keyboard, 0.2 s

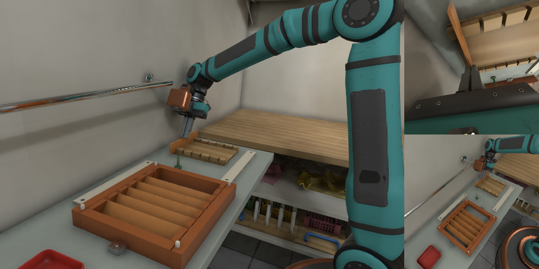R -44 294 913, -20 88 -43, 90 0 -43, 3. Camera 345, 2 30 95, 100 -6 0

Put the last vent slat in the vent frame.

> d1 r8 w2 x3
